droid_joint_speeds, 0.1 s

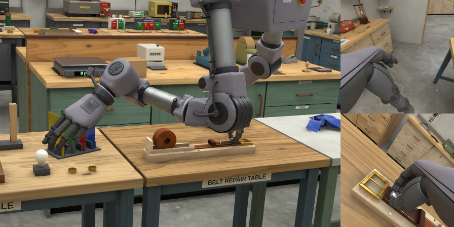R joints 14 22 54 30 -107 -169, 298 -460 61, 0 0 -100, -91 41 0, 17, tips 15 30 125, 22 61 125, 5 62 125, -12 42 56, -28 40 52. L joints -23 6 119 -38 -80 115, 328 412 248, 48 9 -87, 17 -98 0, 96, tips 15 12 123, 26 -105 124, 5 -106 125, -16 -106 122, -40 -102 103. Torso joints 723. Base. Camera -664 1326 682, 56 -79 -26, -80 -59 6

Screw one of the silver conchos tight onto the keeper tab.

[0.03, -0.02, -0.09, -0.03, 0.05, -0.03, 0.98, 0.000, 0.000, 0.000, 0.000, 0.000, 0.000, 0.000, 0.000, 0.000, 0.000, 0.000, 0.000, 0.000, 0.000, 0.000, 0.00, 0.00, 0.00, 0.00, 0.00, 0.00, 0.00, 0.000, 0.000, 0.000, 0.000, 0.000, 0.000, 0.000, 0.000, 0.000, 0.000, 0.000, 0.000, 0.000, 0.000, 0.000, 0.000, 0.000, 0.000, 0.00]
